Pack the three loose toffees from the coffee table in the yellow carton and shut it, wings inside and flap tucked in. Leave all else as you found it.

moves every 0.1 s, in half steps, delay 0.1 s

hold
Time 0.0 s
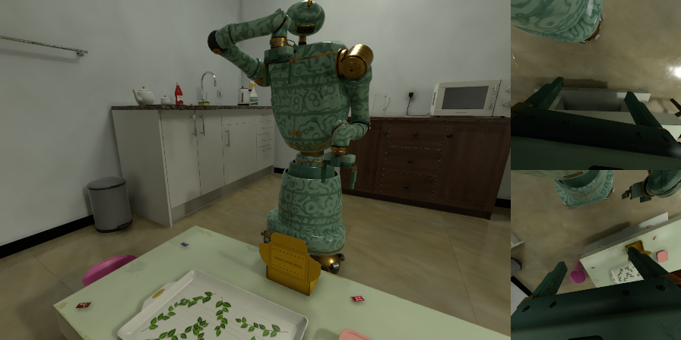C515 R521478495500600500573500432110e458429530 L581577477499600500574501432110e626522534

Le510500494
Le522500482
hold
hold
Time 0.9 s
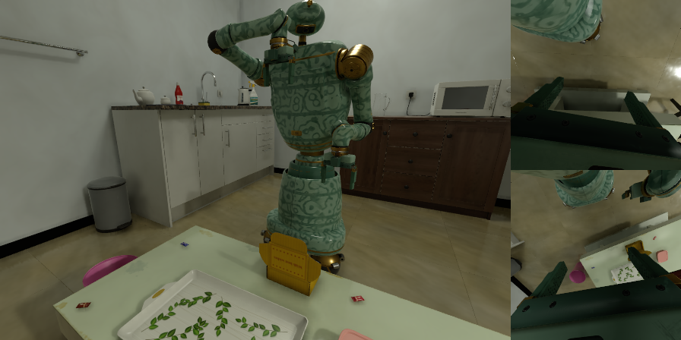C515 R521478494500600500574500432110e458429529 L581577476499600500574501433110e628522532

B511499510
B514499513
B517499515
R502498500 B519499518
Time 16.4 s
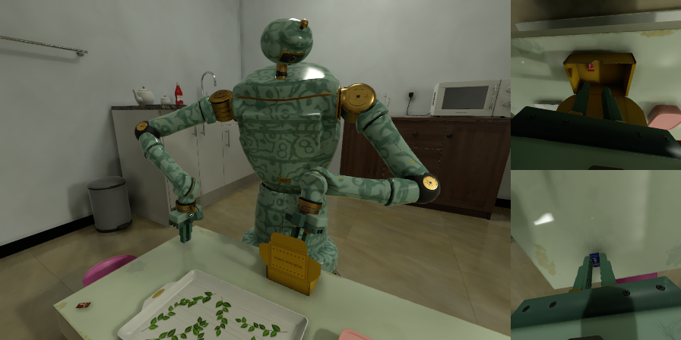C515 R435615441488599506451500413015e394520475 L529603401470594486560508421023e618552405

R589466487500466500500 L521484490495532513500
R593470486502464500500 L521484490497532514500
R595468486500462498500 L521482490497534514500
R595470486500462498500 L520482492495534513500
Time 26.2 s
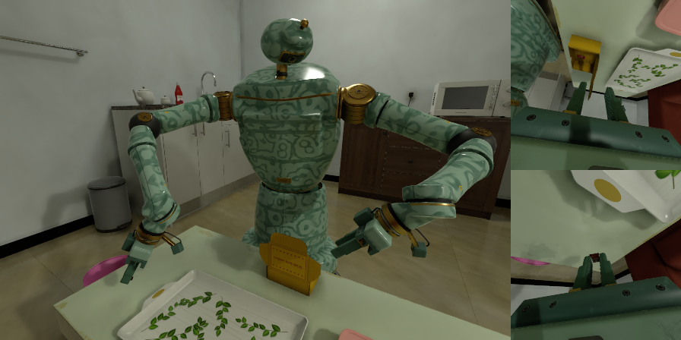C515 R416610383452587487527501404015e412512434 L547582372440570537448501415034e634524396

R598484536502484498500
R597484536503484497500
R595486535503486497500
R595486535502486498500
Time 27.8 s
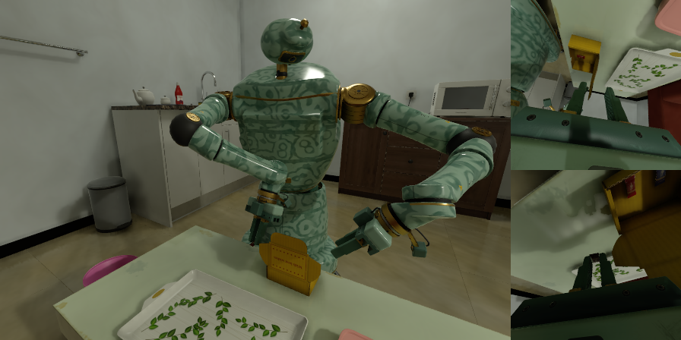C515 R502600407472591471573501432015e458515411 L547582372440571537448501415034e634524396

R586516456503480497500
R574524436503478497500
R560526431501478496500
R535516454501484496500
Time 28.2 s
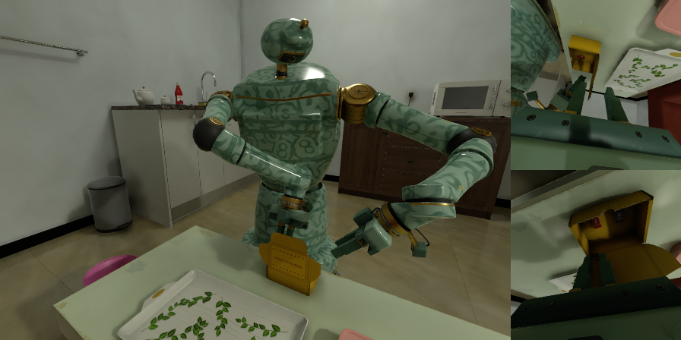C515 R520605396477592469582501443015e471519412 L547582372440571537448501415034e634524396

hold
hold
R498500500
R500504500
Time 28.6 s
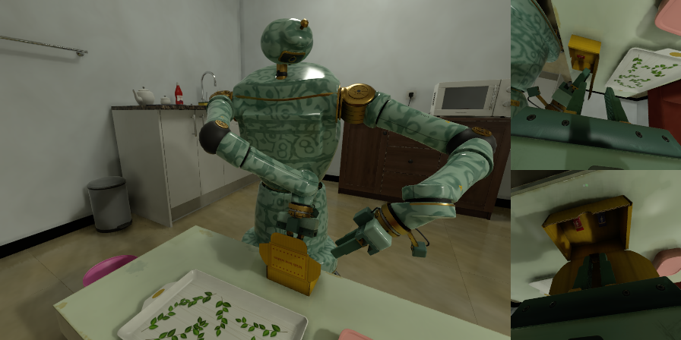C515 R523606393480593469585500447015e471519412 L547582372440571537448500415034e634524396

R500530500e502530509
R500558498
R500564498
R500552500
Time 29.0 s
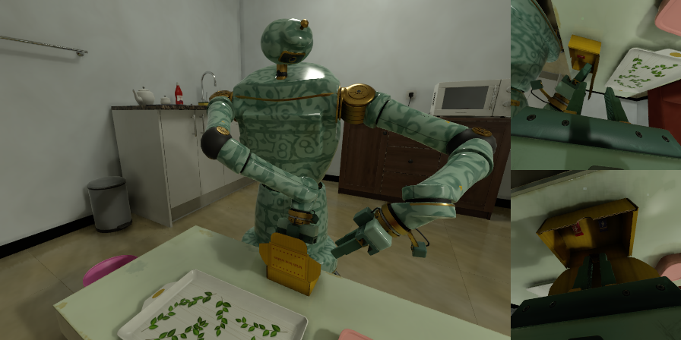C515 R523615392480593469585501447015e473527415 L547582372440571537448501415034e634524396

R500534502
R502520502498500498510
R502508500498500498508
R500494500500500500500
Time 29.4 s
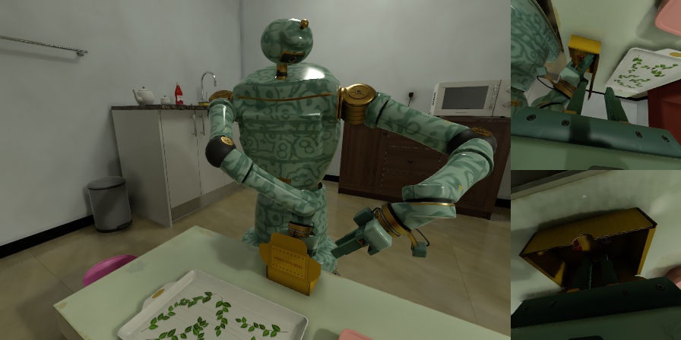C515 R523622393480593468585500447025e474531417 L547582372440571537448500415034e634524396

R500454502
R500416502500502500500
R499416506503510495500
R502436511508518490500
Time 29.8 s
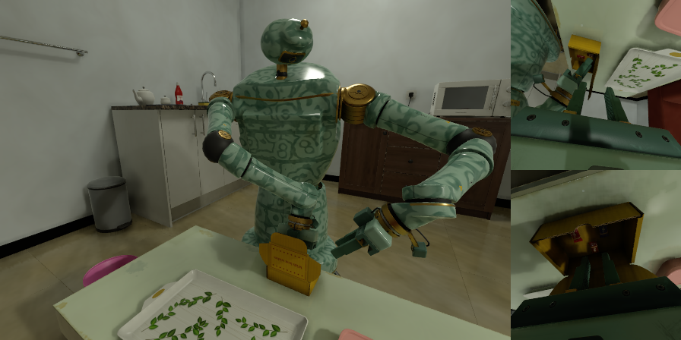C515 R523610393481593469584499446023e470521413 L547582372440570537448500415034e634524396

R505454513514524485500
R505462513514528483500
R505466515514530483500e464506504
R507464516514530483500
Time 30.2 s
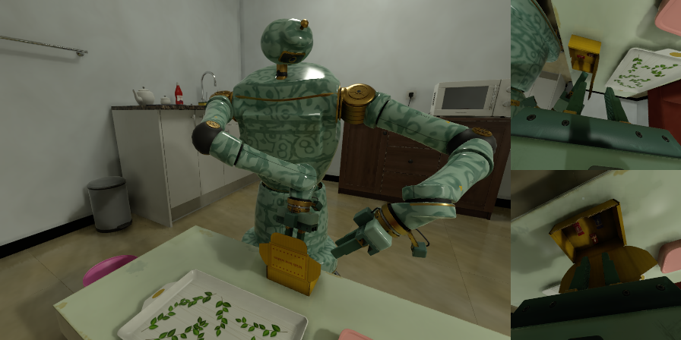C515 R524600395487597480572495431023e463520412 L547582372440570537448500415034e634524396

R507464516512530482500
R507466516512528482500
R505468513515528481500
R504468511515528481500
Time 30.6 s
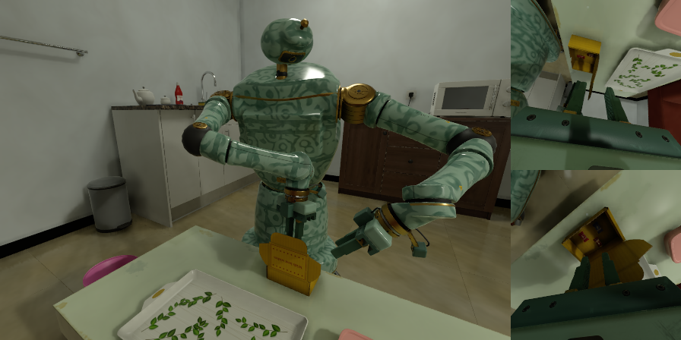C515 R526593399498600492554494416023e456521414 L547582372440570537448501415034e634524396

R504470509513528480500
R503472507512530482500
R502474502514530483500
R500476500513528480477
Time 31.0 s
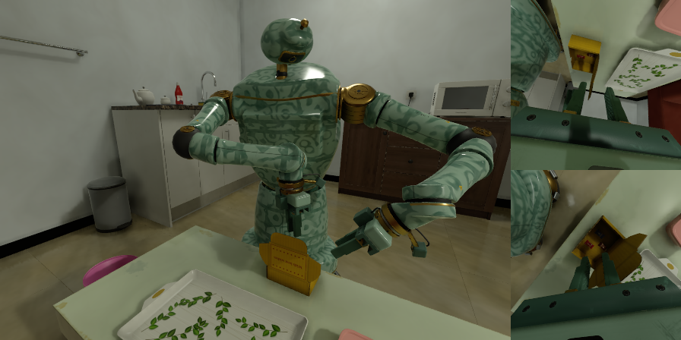C515 R526587400512599501533497406023e449524416 L547582372440570537448500415034e634524396

R499478496507528479500
R497482493501528478500
R496484489499528477500
R495484487497528477500
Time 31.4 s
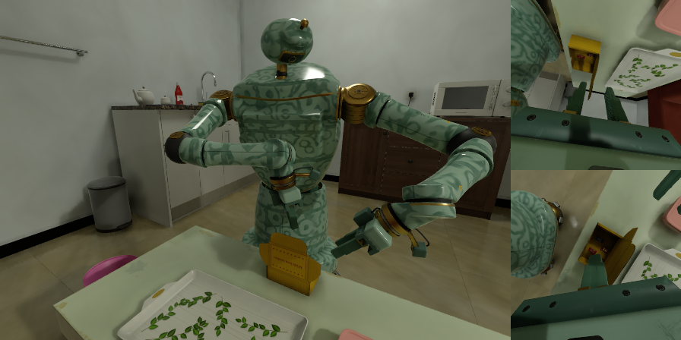C515 R526582399528596501512497401000e441530421 L547582372440570537448500415034e634524396

R494486482497528479500e466538535
R490490479497528479500e469538538
R489492477495530476500
R489492475495530476500
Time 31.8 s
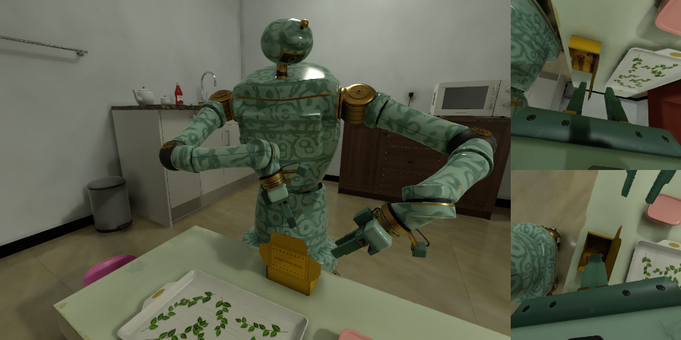C515 R524580394543590491489495401000e433538430 L547582372440571537448500415034e634524396

R487494475497528477500
R486494472497528479500 L497502503
R486494472495530478500 L482518515
R485492474495530476500 L465534527e483518492
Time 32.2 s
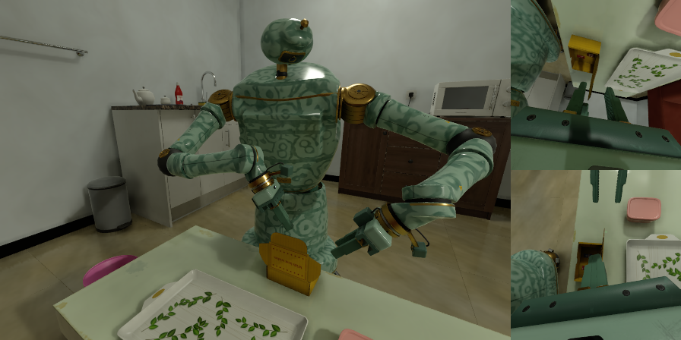C515 R521579388554581477467496406000e429545438 L546583373440571537448500415034e634525395

R485492474495528476500 L459542530
R485494474497526479500 L464538525
R491496484497518487500 L479524514
hold
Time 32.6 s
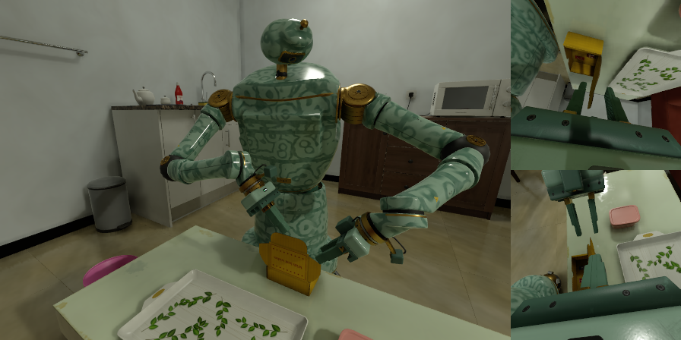C515 R517578383560571464448500415000e428551446 L538591379440570537448501415034e629530394

hold
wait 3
R500498502
hold
R500498502
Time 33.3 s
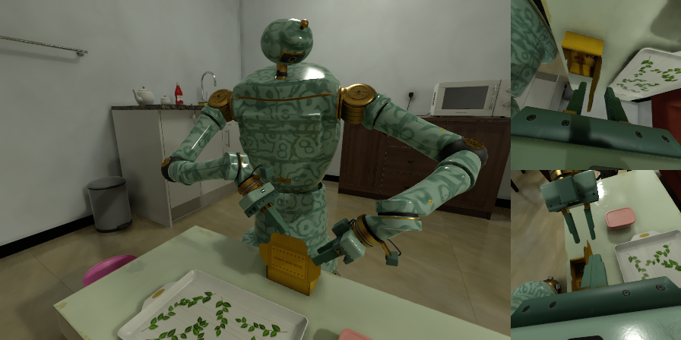C515 R517577383560571462447500415000e428551447 L538592379440571537448501415034e629530394

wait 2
R501526506 L474530517
R502548511 L450558532
R502536509 L457552529
L476526515
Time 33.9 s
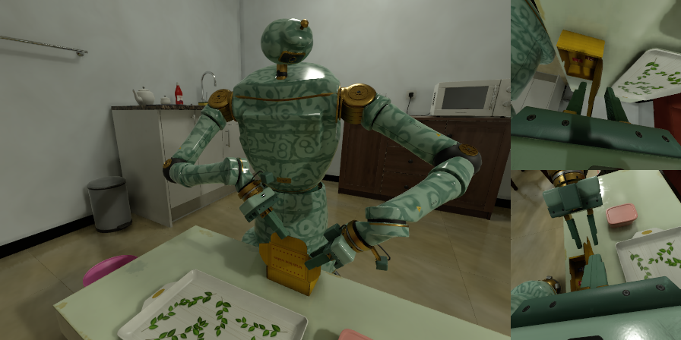C515 R517584384560571462447500415000e429554450 L531600383440570538448501415034e624537394

L490510508
hold
hold
L502498500498500500466
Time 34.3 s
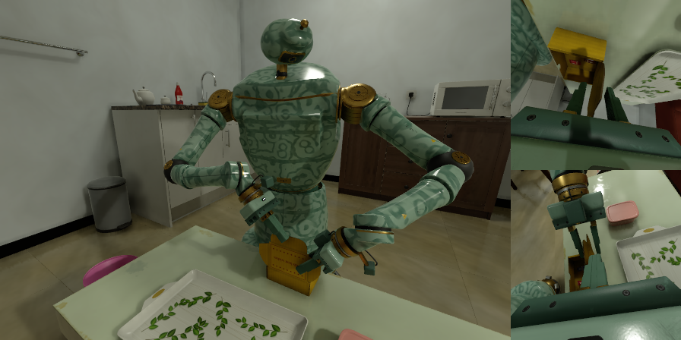C515 R517584384560571462447500415000e429554450 L529602384440571537448501415034e623538394

hold
L500498500500500500500
hold
R501500504
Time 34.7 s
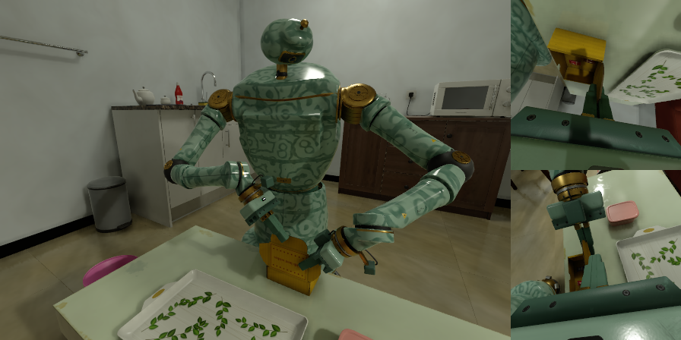C515 R517584384560571462447500415000e429554450 L529602384440571537448500415001e623538394

R510502519
R521506533
R521514533
R518522529
